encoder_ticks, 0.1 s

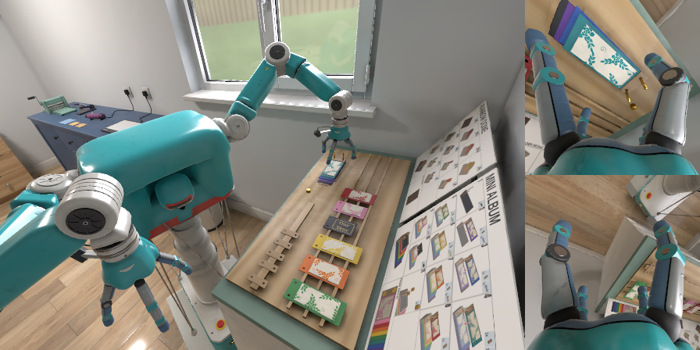R joints 87 45 -46 98 -85 116 162, 456 -162 208, -1 -1 -100, 0 100 -1, 126, tips 0 -73 123, 72 0 123, 0 72 123, -72 0 123. L joints 33 131 -63 109 123 -57 3, 254 618 84, -1 0 -100, -96 -28 1, 109, tips 0 61 124, 93 0 111, 0 -61 123, -94 0 111. Torso joints 323. Base. Camera 814 -109 611, -70 44 -56, 60 79 -13
3040,2562,1530,3159,1085,3367,3888,126,0,-73,123,72,0,123,0,72,123,-72,0,123,2426,3542,1335,3290,3449,1400,2077,109,0,61,124,93,0,111,0,-61,123,-94,0,111,323,0,0,2048

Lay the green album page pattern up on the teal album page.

3040,2562,1530,3158,1085,3367,3888,126,0,-73,123,72,0,123,0,72,123,-72,0,123,2413,3504,1430,3349,3387,1374,2181,109,0,61,124,95,0,109,0,-61,123,-96,0,108,323,0,0,2048
